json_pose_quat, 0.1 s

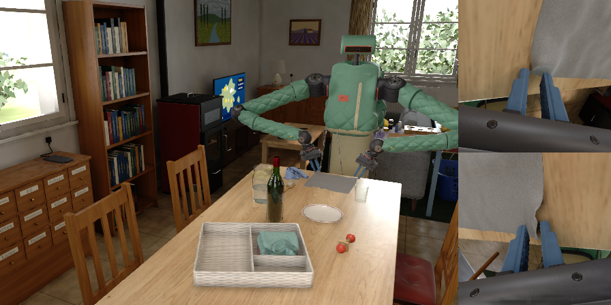R 459 -119 27, 0 42 -91, -1 -91 -42, 16. L 461 118 25, 0 -42 -91, -1 -91 42, 16. Base. Camera 2655 320 811, -87 -40 -30, -42 91 0
{"right": {"position": [0.459, -0.119, 0.027], "rotation": [0.215, -0.977, 0.003, -0.002], "gripper": 0.016}, "left": {"position": [0.461, 0.118, 0.025], "rotation": [0.217, 0.976, -0.004, 0.000], "gripper": 0.016}, "base": [0.000, 0.000, 0.000]}

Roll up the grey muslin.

{"right": {"position": [0.458, -0.122, 0.036], "rotation": [0.199, -0.980, 0.003, 0.000]}, "left": {"position": [0.461, 0.121, 0.036], "rotation": [0.200, 0.980, -0.004, 0.001]}}
